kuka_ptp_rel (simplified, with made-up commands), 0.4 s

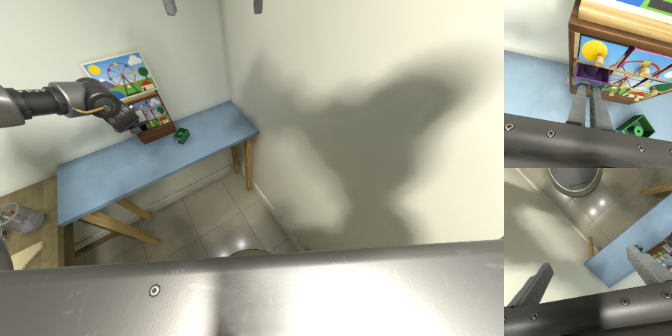R joints 163 -13 -136 75 -28 83 -163, 441 30 570, 0 0 -100, 0 100 0, 110. L joints 99 43 -123 87 -50 -36 -19, 692 453 145, 62 36 -70, 50 -87 -1, 8. Torso joints 702. Base. Camera 120 -4 637, 55 -3 -84, -6 -100 0

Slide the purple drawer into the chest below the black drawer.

R: PTP_REL {A1 0.05, A2 0.04, A3 0.04, A4 0.07, A5 -0.01, A6 -0.03, A7 0.01}
L: PTP_REL {A1 -0.52, A2 -0.63, A3 0.06, A4 -4.06, A5 2.01, A6 2.24, A7 -2.99}
L: GRIP(5.3)
